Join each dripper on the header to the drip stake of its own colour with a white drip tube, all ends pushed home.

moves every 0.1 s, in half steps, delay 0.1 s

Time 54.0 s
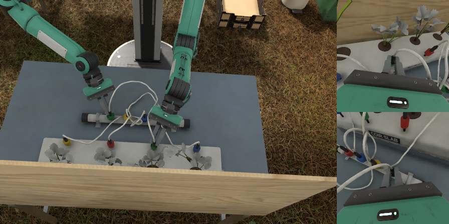C562 R458761387537570439415500448010e365703472 L503746349463557427411500545011e536755472

R501496502500500500500e498494501 L503496501500500500500
R501494502 L503494501
hold
hold
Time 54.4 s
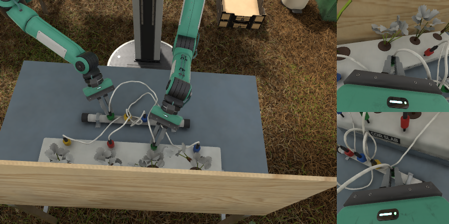C562 R458761387537570440415500448010e364702473 L503746349463558427411499545011e536755473

L502496504500500500500
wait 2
L502496504498500501500
L502496504500500500500
hold
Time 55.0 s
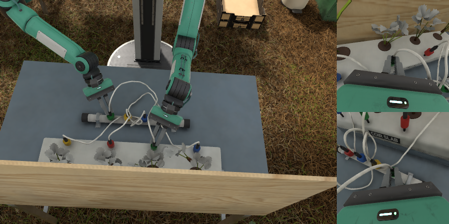C562 R458761387537571440415500448010e364702473 L503746349463558427411499545011e536755473

hold
hold
R501494502498502501515 L502496504498500501514
hold
hold
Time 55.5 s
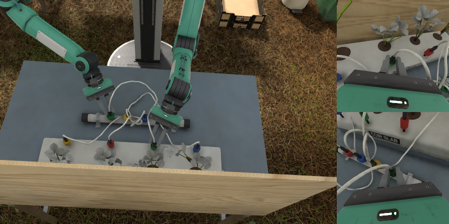C562 R458760386537570439414500448025e364702473 L503746349463558427411500545025e536755473

hold
R502498504 L504500503
R497488508 L506488508498500501500
R492470517 L510472517
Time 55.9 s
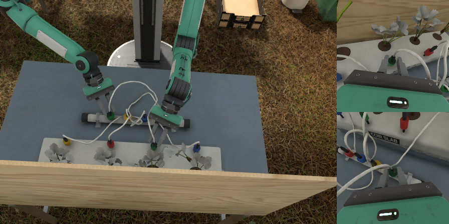C562 R458760387537570439414500448025e364702473 L503746350463558427411499545025e536755473

R487446528 L517450532
R481426535 L522434543
R479414539e465456528 L525422548
R477412540500498500540e467450529 L524418551500500500540e511492490
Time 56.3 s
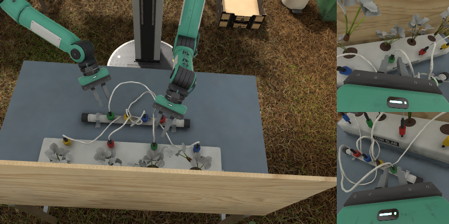C562 R454748393537570439414500448025e359697477 L506735356463557427411500545025e536756473

R479410539500500500540e471452527 L523414549500500500540e504488485
R480410538502500499540 L524418546500500500535e477484484
R481408535500500500522 L522416543e473474484
R480420534 L519428540e488476484
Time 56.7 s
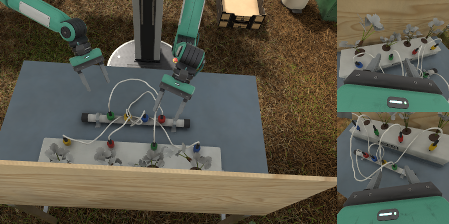C562 R450729400537570439415500448070e352687483 L511717366463557427411500545070e536754472

R488440526 L515444531e501480484
R494464516 L511468519
R499484507 L508484507
R501494502
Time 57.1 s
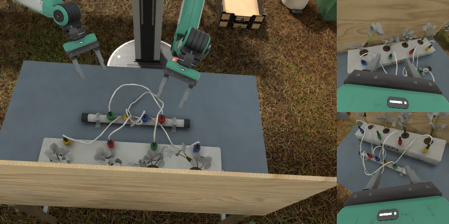C562 R447718405537570439415500448070e349682488 L514707371463557427411500545070e534750469

hold
hold
hold
hold
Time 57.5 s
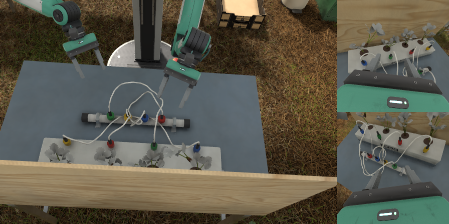C562 R447718405537570439415500448070e349681488 L514707371463557427411500545070e534749469

hold
L504500503
hold
R504498503
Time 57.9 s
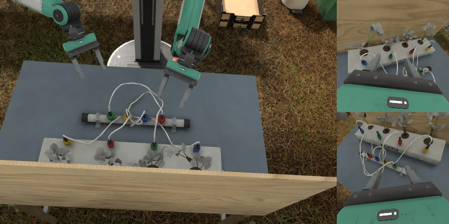C562 R447718405537570439415500448070e349681488 L514708371463557427411500545070e534750469

hold
hold
hold
hold
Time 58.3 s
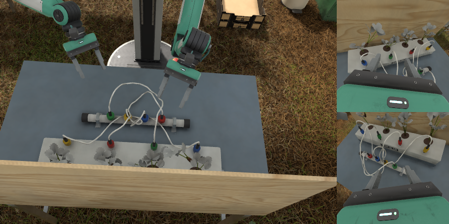C562 R447718405537570439415500448070e349681488 L514708371463557427411500545070e534750469

hold
hold
hold
hold
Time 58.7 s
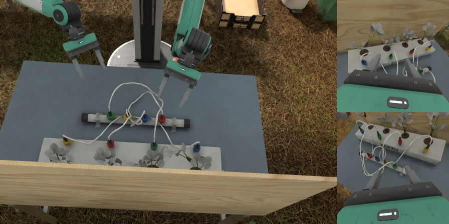C562 R447718405537570439415500448070e349681488 L514708371463557427411500545070e534750469

done
